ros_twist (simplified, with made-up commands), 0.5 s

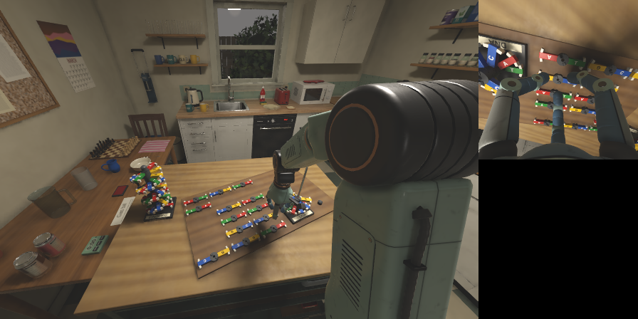R 367 -145 1027, 0 -1 -100, 30 95 -1, 33, tips 0 -25 146, 22 12 146, -21 12 147. Base. Head -25 35. Camera 50 173 1573, 75 -35 -57, -42 -91 0

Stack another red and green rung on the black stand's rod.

twist: {linear: {x: 0.194, y: 0.189, z: 0.002}, angular: {x: 0.00, y: 0.01, z: 0.26}}
gripper: {position: 0.033}
thumb: {thumb_x: 0.000, thumb_y: 0.000, thumb_z: 0.000}
index: {index_x: 0.000, index_y: 0.000, index_z: 0.000}
middle: {middle_x: 0.000, middle_y: 0.000, middle_z: 0.000}
cmd_vel: {linear: {x: 0.000, y: 0.000}, angular: {z: 0.000}}
head: {pan: 0.00, tilt: 0.00}
